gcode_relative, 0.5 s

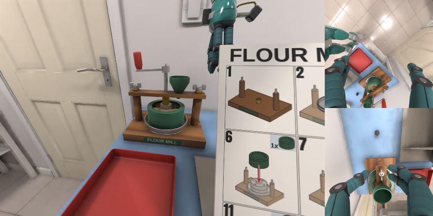R 490 -253 1048, -1 -2 -100, -92 39 0, 42, tips 0 -30 145, 12 29 147, -12 29 147. L 425 201 1145, 0 -1 -100, 92 38 0, 126, tips 0 75 145, 12 -74 147, -12 -74 147. Base. Head -14 24. Camera 197 -23 1066, 88 -23 -41, -25 -97 0

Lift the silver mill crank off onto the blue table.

T1 G91 G1 X37.0 Y98.6 Z38.0 A0.0 B0.0 C0.0 S42.3
